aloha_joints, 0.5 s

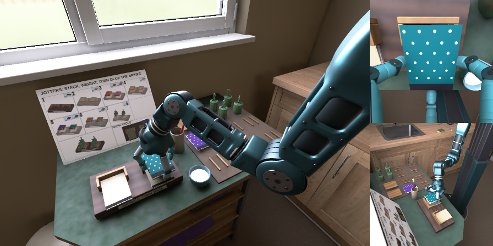R joints -47 4 108 21 -77 149, 305 300 90, 0 0 -100, -17 -99 0, 79, tips 0 -52 152, 45 26 152, -35 20 151. Torso joints 762. Base. Camera -103 266 551, 80 -10 -59, -14 -99 -2
[-0.825, 0.064, 1.880, 0.368, -1.346, 2.593, 0.54, 0.000, -0.052, 0.152, 0.045, 0.026, 0.152, -0.035, 0.020, 0.151, 0.762, 0.000, 0.000, 0.000]

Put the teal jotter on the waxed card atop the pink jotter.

[-0.841, 0.048, 1.763, 0.368, -1.211, 2.565, 0.46, 0.000, -0.050, 0.153, 0.043, 0.025, 0.153, -0.037, 0.022, 0.152, 0.762, 0.000, 0.000, 0.000]
